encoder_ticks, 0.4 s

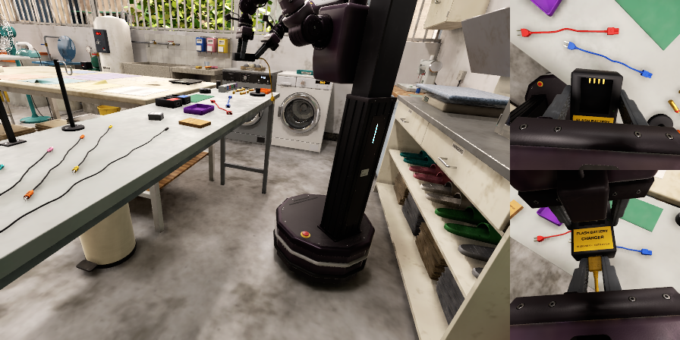R joints 129 0 -107 100 -26 13 -51, 393 259 1033, 13 66 -74, 98 -18 0, 19. L joints -8 141 18 119 -70 39 38, 407 339 1029, 2 13 -99, 98 -18 0, 65. Torso joints 635. Camera -799 895 1051, 79 -44 -43, -46 -88 6
3512,2051,828,3183,1753,2190,1463,19,1953,3657,2255,3397,1254,2488,2479,65,635

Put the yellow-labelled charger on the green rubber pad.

3512,2052,828,3184,1752,2191,1463,36,1953,3657,2255,3397,1253,2486,2481,50,635
